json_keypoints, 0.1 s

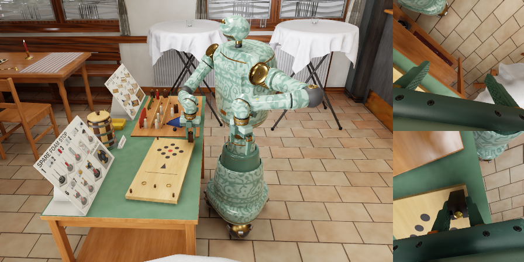R 394 39 66, 0 0 -100, -80 60 0, 29. L 336 422 199, 0 0 -100, 0 100 0, 110. Base. Camera 1032 1328 942, -40 -76 -51, -88 47 -2
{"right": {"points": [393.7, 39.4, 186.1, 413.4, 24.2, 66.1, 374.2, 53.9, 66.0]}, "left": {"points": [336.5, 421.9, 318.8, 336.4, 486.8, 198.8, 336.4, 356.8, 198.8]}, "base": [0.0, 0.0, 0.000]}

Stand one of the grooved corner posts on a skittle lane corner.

{"right": {"points": [393.8, 39.4, 181.1, 409.8, 27.4, 61.2, 378.4, 51.1, 61.0]}, "left": {"points": [336.7, 421.8, 318.7, 336.6, 486.8, 198.7, 336.6, 356.8, 198.7]}, "base": [0.1, -0.2, 0.000]}
